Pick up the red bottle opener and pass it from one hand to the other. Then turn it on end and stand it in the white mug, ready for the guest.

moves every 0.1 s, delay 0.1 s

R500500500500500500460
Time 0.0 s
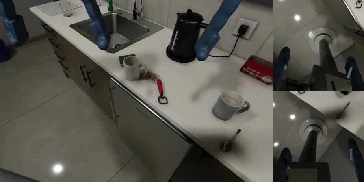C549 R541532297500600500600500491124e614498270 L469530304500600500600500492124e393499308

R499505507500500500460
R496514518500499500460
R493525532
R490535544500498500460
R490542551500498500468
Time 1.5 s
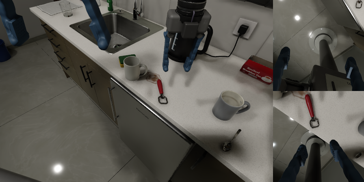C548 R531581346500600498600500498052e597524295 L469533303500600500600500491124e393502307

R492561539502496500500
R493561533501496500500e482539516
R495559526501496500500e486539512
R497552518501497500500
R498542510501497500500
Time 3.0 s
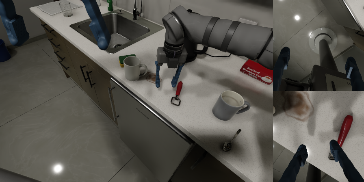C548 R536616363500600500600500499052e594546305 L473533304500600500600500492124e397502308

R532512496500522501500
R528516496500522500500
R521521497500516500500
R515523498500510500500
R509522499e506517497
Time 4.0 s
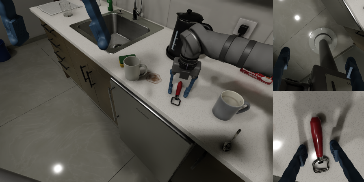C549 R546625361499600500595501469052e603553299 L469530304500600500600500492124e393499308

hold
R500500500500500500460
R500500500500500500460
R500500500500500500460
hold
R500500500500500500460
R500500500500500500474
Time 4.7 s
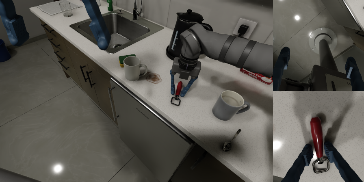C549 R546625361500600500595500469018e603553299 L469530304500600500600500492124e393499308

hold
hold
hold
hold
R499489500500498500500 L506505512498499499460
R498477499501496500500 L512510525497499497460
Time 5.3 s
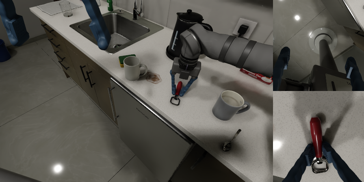C548 R546628360500600500595500468016e602556298 L469533303500600500600500491124e392502307

R496462498503490501500 L519517541494498495460
R493452497506484503500 L524521551493497493460
R489447494509480504500 L528524557491496492460
R484447492511479504500 L529526559491496492468
R480450488512479503500e514481489 L530527559490496491500
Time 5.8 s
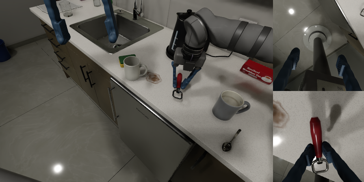C548 R544613359497600506599504484016e605547296 L477539319507599491600492495084e396508315

R475453485512479503500 L531528559489495490500
R471455483513479503500 L532530557488495489500
R467457481513478502500 L533531555486494488500
R462460477514479501500 L533532548484494487500
R459463474514479500500 L531532541483493487500
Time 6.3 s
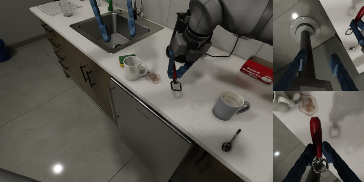C548 R533593353488597522598508516016e609539292 L490551343522594475598479504052e405519326

R457468473513481500500 L527529529483494487500
R458473474512483500500 L522524517484494488500
R464479477510486500500 L516518507487495490500
R471485482507489500500 L511512501490496493500
R483491489504494500500 L507506499494498496500
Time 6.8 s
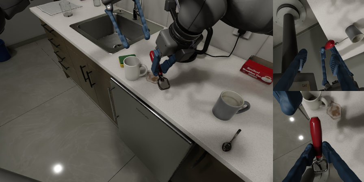C548 R516580342481591536591502542016e606532292 L500562355539580456592465519052e412533334

R491496495502497500500 L503503499497499498500
R497499498
hold
hold
hold
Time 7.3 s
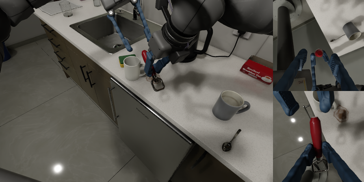C548 R511578340479590539588500547016e605530293 L502564355543576452590463523052e412537334

L505508494500500499500
L509517489
L512523486
L512522486
L511518488
L508513491
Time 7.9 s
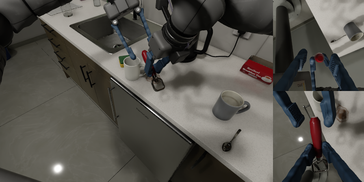C548 R511578340479590538588500547016e605530293 L505570351544576452590463522052e411541335

L505508495
hold
hold
hold
L500500500500500500460
L500500500500500500460
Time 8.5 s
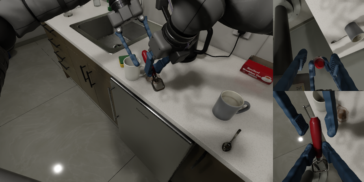C549 R512575340479590538588500548016e605527294 L508571349544576452590462523052e411541335

L500500500500500500460
hold
L500500500500500500460
L499500500500500500476
hold
L499500500
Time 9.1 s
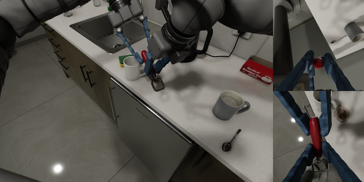C548 R511578340479590538588500548016e605530293 L508574348544576452590462523021e411543335

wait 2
R501499500500500500540
R501499500500500500540
R501499500500500500540
R501500500500501500540
R500500500500501500526 L500500500
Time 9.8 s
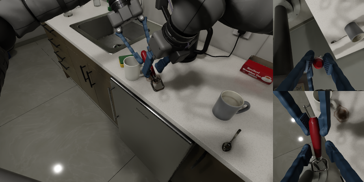C548 R511578340479590538588500548045e605530293 L507574348544576452590462523020e411543335

hold
hold
hold
R501497498 L499499504501500501500
R504491495 L496498512505500503500
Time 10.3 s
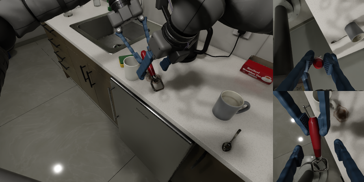C548 R511578340480590538588500547071e605530293 L507574348544576452590462523020e411543335

R509485488e509495493 L492497524510500505500
R516481481 L487496536515499508500
R522481474 L484497544518499510500
R527484470 L483497549520499512500
R529489470 L483499550521500512500
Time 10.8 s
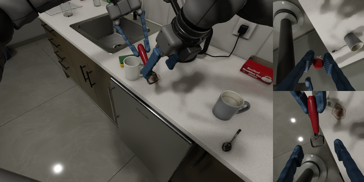C548 R516572334479590539588500547071e609528289 L504573359538585464592466518020e413537335

R527494473 L483500551522500512500
R523497477 L482502551522500512500
R517498482 L482503551522500513500
R512499488 L483504549521500512500
L484506546519500511500
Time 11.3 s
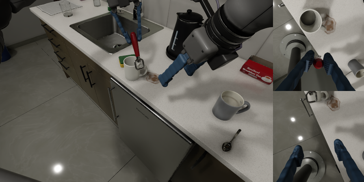C549 R527566324479590539588500548071e620524281 L497570381523597492597478510020e419525334

L486505540517499509500
L489506532514500508500
L492504521510500506500
L496502512
hold
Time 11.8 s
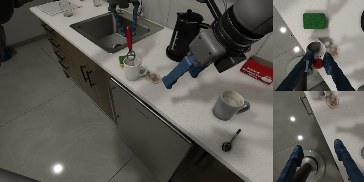C549 R528566322479590538588500548071e622524280 L492572396510599514599489506020e422522334

hold
L500500500
hold
L500502500
L500510501504499500500
L500521502508499500500
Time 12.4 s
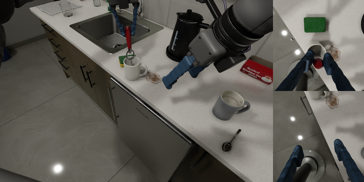C549 R528566323479590538588500548071e622524280 L491573398508598516599490506020e422522334

L500532502510499500500
L500539502509499500500
L501542501506499500500
L501543500
L500538500
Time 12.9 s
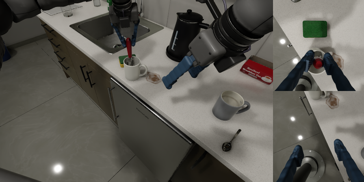C548 R528569322479590538588500547071e621527279 L491590398508596528599490507020e416532334

L500532500
L500523500
L500516499
L500509500
hold
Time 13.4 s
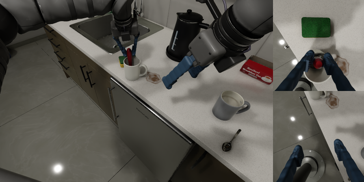C548 R528569322479590538588500547071e621527279 L491601398508596529599490507020e415538335

L500505500
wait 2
L500505499500500500540
L500505500500500500540
L500505500500500500540
L500505500500500500540
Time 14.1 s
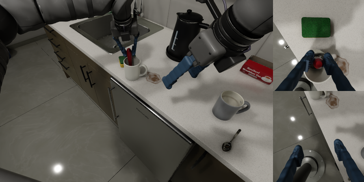C548 R528569322479590538588500547071e621527279 L491601398508595529599489507020e415539336

L500504500500500500540
L500500500500500500526
R500500499
hold
hold
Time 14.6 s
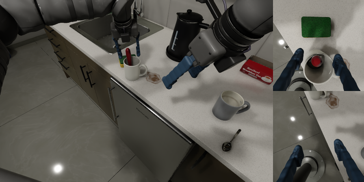C548 R528569322479590538588500547071e621527279 L491602398508596528599490507070e415539336

R500500500
L500494497
L498482493
L496467487
L494455480
